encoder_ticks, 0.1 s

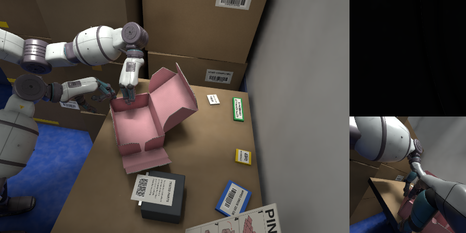R joints 59 21 -57 119 -9 -71 50, 673 102 812, 42 13 -90, 86 26 44, 49, tips 22 10 154, 21 104 154, 8 54 93. L joints 71 18 -20 76 74 -101 -71, 774 110 800, -3 -14 -99, 16 98 -14, 5, tips 23 -32 153, 26 -61 152, 9 -54 83. Torso joints 399. Base. Camera 808 -544 1415, 16 66 -74, 98 -18 5
2722,2291,1400,3404,1945,1235,2620,49,22,10,154,21,104,154,8,54,93,2860,2247,1821,2911,2890,900,1238,5,23,-32,153,26,-61,152,9,-54,83,399,0,0,2048

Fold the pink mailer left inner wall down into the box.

2727,2287,1402,3386,1971,1225,2614,46,21,10,154,23,99,155,8,54,93,2826,2261,1846,2958,2865,947,1310,0,23,-43,151,26,-59,152,9,-54,79,398,0,0,2047
